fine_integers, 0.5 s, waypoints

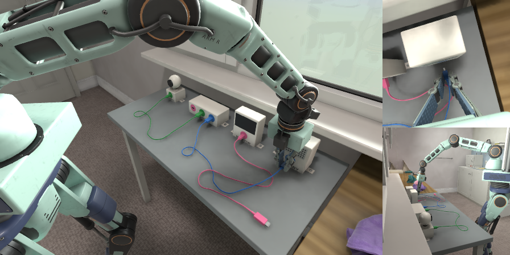R 687 158 51, 15 14 -98, 68 -74 0, 13. Base. Camera 423 -321 578, -3 79 -61, 100 0 -5
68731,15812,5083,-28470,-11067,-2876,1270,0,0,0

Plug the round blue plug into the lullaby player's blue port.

69759,16749,5109,-28472,-11080,-2864,0,3,4,1
